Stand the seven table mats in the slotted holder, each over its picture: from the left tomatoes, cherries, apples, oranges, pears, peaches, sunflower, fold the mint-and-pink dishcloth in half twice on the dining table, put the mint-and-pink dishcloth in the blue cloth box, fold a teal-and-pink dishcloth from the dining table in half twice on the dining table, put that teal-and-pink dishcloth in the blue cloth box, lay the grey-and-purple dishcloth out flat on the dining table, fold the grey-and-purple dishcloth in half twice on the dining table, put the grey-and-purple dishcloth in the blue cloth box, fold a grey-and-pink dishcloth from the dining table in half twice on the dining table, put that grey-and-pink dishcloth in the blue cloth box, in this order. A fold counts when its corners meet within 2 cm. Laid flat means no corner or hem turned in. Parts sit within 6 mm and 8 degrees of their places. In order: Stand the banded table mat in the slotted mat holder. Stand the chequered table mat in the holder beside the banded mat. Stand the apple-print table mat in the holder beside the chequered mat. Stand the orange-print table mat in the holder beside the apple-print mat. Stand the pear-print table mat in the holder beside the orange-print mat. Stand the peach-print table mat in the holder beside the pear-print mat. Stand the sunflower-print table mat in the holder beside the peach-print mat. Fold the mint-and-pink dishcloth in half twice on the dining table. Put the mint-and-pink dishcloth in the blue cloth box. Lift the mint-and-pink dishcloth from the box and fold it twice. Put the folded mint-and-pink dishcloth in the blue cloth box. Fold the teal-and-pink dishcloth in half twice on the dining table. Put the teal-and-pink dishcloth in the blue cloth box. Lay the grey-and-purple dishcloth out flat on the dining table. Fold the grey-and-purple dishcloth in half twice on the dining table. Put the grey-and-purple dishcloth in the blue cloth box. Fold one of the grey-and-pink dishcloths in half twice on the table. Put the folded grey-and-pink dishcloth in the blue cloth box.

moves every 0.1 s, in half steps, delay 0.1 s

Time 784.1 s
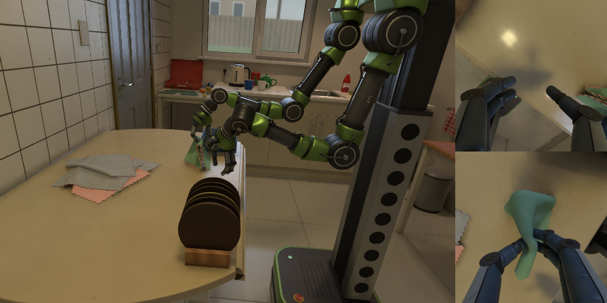C521 R475611565497600499596503527001t500490646i512509647m488509647e579570576 L500610491492599511439486578048t500533645i512468647m488468647e599579469

R488462529
R491474521500502502500
R497486512
R499492506
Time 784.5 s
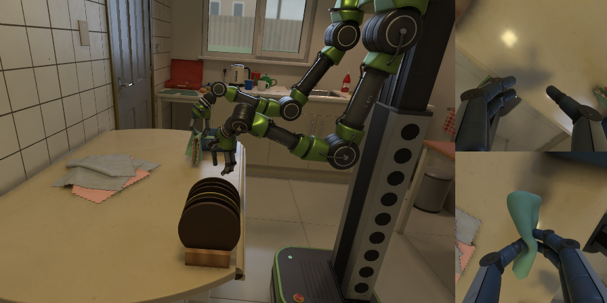C521 R473606569496600498596505526001t500490646i512509647m488509647e577569577 L500610491492599511439486578048t500533645i512468647m488468647e599579469

hold
hold
hold
hold
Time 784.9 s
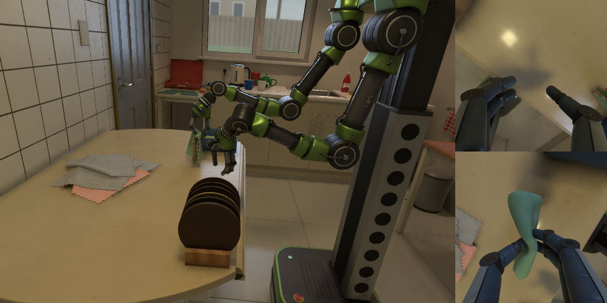C521 R473606570496600498596505526001t500490646i512509647m488509647e577569577 L500610491492599511439486578048t500533645i512468647m488468647e599579469

hold
hold
hold
hold
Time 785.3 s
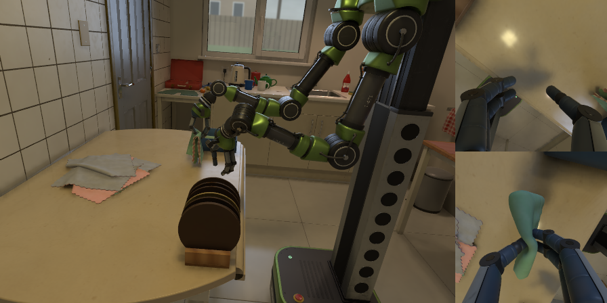C521 R473606569496600498596505526001t500490646i512509647m488509647e577569577 L500610491492599511439486578048t500533645i512468647m488468647e599579469

hold
hold
hold
hold
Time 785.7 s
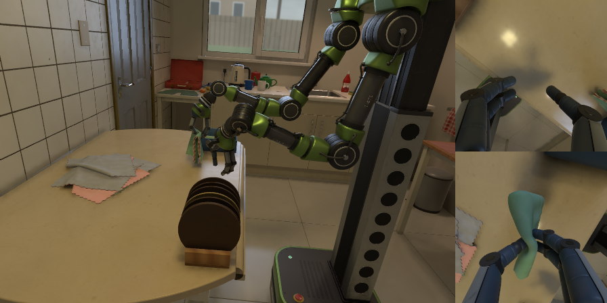C521 R473606569496600498596505526001t500490646i512509647m488509647e577569577 L500610491492599511439486578048t500533645i512468647m488468647e599579469

hold
hold
hold
hold
